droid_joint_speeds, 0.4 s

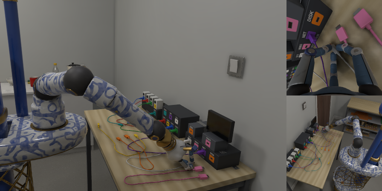R joints 78 70 49 91 -27 9 136, 592 -341 16, 70 6 -71, -71 -8 -70, 15, tips 0 -15 146, 14 6 146, -14 6 146. Torso joints 512. Base. Camera 59 -1050 547, 38 88 -27, 92 -39 4

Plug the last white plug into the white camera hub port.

[0.00, 0.01, 0.00, -0.01, 0.00, 0.00, -0.01, 1.00, 0.000, 0.039, -0.019, -0.049, -0.026, -0.031, 0.048, -0.029, -0.030, 0.000, 0.000, 0.000, 0.000]
